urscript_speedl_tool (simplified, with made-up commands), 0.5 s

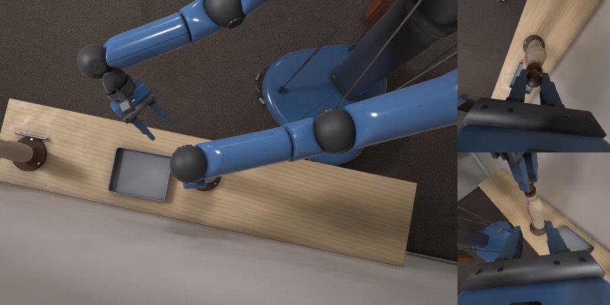R -178 1045 155, 52 65 -56, -73 0 -68, 45. L -81 1057 49, 0 100 0, 10 0 -100, 28. Base. Camera 1389, 0 100 9, 100 0 0

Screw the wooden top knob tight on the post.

right: speedl(in_tool([0.000, 0.000, 0.000, 0.00, 0.00, 0.00]), a=5)
right: rq_move(132)
left: speedl(in_tool([-0.001, 0.000, 0.000, -0.01, 0.00, 2.09]), a=5)
left: rq_move(254)
set_base([0.000, 0.000, 0.000])
